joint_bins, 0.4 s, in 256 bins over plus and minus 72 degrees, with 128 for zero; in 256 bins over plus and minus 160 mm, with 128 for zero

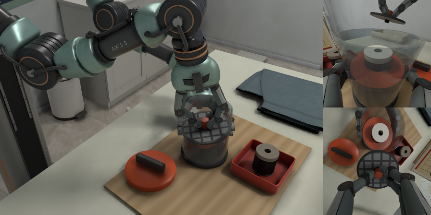R joints 44 -3 76 4 -108 -19, 652 -193 997, 20 10 -97, 90 36 22, 8, tips 0 -13 145, 12 12 146, -12 12 146. L joints 33 -11 41 72 -58 -9, 644 -81 886, 34 -90 -26, -93 -36 0, 111, tips 0 64 146, 12 -64 147, -12 -64 147. Torso joints 756. Base. Camera 724 -689 1372, -26 78 -57, 95 31 0

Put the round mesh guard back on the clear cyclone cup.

136 122 114 123 132 126 0 128 128 128 128 128 128 128 128 128 128 128 128 128 128 128 193 128 128 128 128 128 128 128 128 128 128 128 128 128
